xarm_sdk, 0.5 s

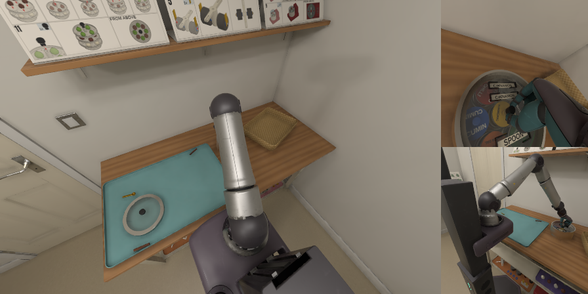R 610 -293 942, 0 0 -100, 78 -63 0, 4, tips 16 32 125, 16 59 126, 6 45 62, -10 42 56, -22 42 51. Base. Camera 10 116 1705, 56 -31 -77, -48 -88 0
arm.set_servo_cartesian([610.3, -293.4, 942.2, 179.9, -0.1, 51.1])
arm.set_gripper_position(39)
arm.move_thumb(15.7, 32.1, 124.6)
arm.move_index(16.3, 58.6, 125.8)
arm.move_middle(6.4, 44.6, 62.4)
arm.move_ring(-10.4, 42.5, 56.1)
arm.move_little(-21.9, 42.2, 51.1)
base.move(0.0, 0.0, 0.0)

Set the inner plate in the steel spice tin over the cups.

arm.set_servo_cartesian([609.9, -293.4, 945.6, 180.1, 0.0, 51.1])
arm.set_gripper_position(69)
arm.move_thumb(15.7, 28.7, 124.5)
arm.move_index(15.7, 61.8, 125.7)
arm.move_middle(6.4, 44.6, 62.3)
arm.move_ring(-10.7, 42.8, 56.0)
arm.move_little(-21.5, 41.9, 50.3)
